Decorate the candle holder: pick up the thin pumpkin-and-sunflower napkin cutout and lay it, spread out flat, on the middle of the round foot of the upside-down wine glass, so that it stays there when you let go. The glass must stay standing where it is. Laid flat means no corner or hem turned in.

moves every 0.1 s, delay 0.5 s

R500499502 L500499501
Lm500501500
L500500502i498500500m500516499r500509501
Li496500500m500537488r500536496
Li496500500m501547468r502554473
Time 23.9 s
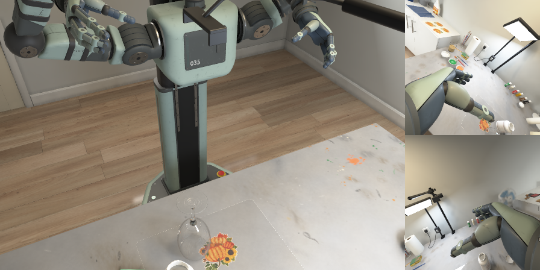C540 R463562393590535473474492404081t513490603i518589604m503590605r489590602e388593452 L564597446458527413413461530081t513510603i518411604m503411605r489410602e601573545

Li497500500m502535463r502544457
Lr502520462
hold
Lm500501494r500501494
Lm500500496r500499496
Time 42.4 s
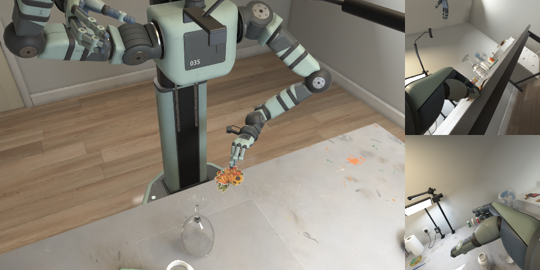C540 R463562393590535473474492404081t513490603i518589604m503590605r489590602e388593452 L520702453471567432527574562000t512465606i514455606m505463559r492466552e595657513

L498467495508500502500
L498462494507502500500
L498457492507503499500
L497455492507504498500e511438490
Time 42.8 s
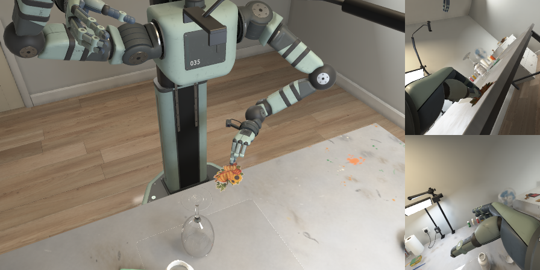C540 R463562393590535473474492404081t513490603i518589604m503590605r489590602e388593452 L520696451470572438522569569000t511465606i514455606m505463559r492466552e598653511

L496456493506504498500e506429492
L496458493506504499500e496419493
L495459490506504499500e484410494
L495459487506504498500e474412499
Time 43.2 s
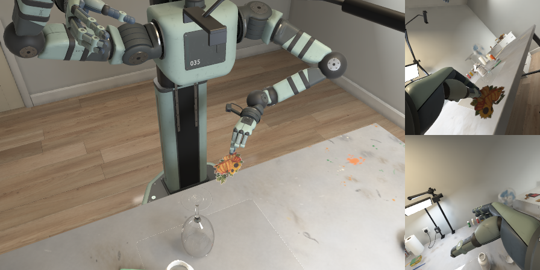C540 R463562393590535473474492404081t513490603i518589604m503590605r489590602e388593452 L519681449468579447521560577000t511465606i514455606m505463559r492466552e602640507

L495459481506503498500e468422504
L493458475505503498500
L491460468504504498500
L489463464504504499500
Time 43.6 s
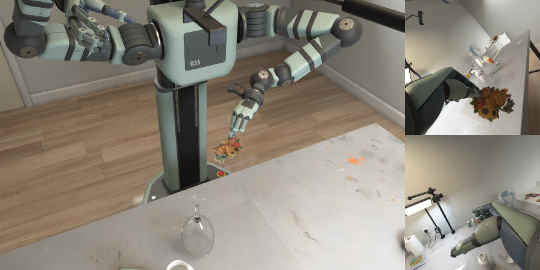C540 R463562393590535473474492404081t513490603i518589604m503590605r489590602e388593452 L518663445467584457527553581000t512464606i514455606m505463559r492466552e604610503

L488468460503503500500
L487472459501503500500
L487476461500503499500
L489479465500502499500
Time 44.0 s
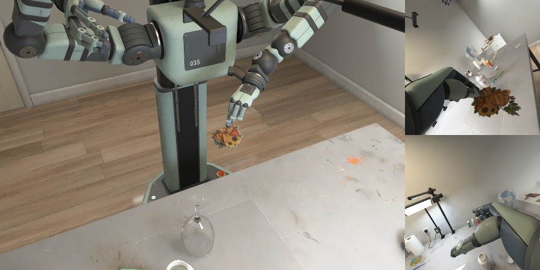C540 R462562393590535473474492404081t513490603i518589604m503590605r489590602e388593452 L515645435468588465533545583000t511464606i514455606m505463559r492466552e592577503

L491482472500502500500
L493485478
L495489483500501500500
L496493489
